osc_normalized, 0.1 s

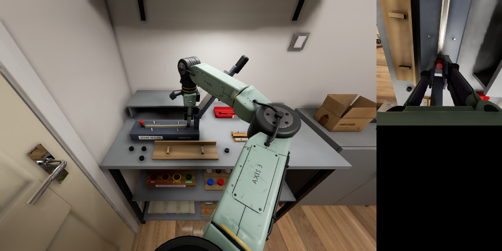R 801 2 109, 0 1 -100, 99 11 0, 16. Base. Head 0 38. Camera 242 1 509, 78 1 -62, 1 -100 0

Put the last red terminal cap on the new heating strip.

[0.000, 0.000, -0.010, 0.000, 0.000, 0.000, 0.81, 0.000, 0.000, 0.000, 0.000, 0.000]
